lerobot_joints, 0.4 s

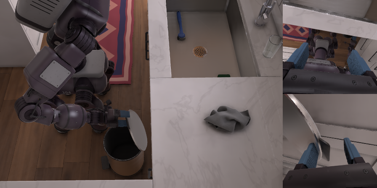R joints -18 40 -6 116 -121 -28 -131, 380 -396 603, 97 6 -23, 21 24 95, 63. L joints 156 47 -68 101 124 -104 95, 553 -41 1189, 0 0 -100, 0 -100 0, 94. Torso joints 71. Camera 473 -1083 1971, -1 52 -85, 100 -1 -1
{"right_j1.pos": -18.1, "right_j2.pos": 40.0, "right_j3.pos": -6.2, "right_j4.pos": 115.7, "right_j5.pos": -121.2, "right_j6.pos": -28.4, "right_j7.pos": -131.1, "right_grip.pos": 67, "left_j1.pos": 156.2, "left_j2.pos": 46.8, "left_j3.pos": -68.3, "left_j4.pos": 100.8, "left_j5.pos": 124.0, "left_j6.pos": -103.7, "left_j7.pos": 95.1, "left_grip.pos": 100, "t1.pos": 70.6}

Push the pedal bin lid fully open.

{"right_j1.pos": -9.3, "right_j2.pos": 43.0, "right_j3.pos": -5.5, "right_j4.pos": 115.7, "right_j5.pos": -120.3, "right_j6.pos": -23.5, "right_j7.pos": -130.4, "right_grip.pos": 67, "left_j1.pos": 156.2, "left_j2.pos": 46.9, "left_j3.pos": -68.3, "left_j4.pos": 100.8, "left_j5.pos": 124.0, "left_j6.pos": -103.7, "left_j7.pos": 95.1, "left_grip.pos": 100, "t1.pos": 70.5}
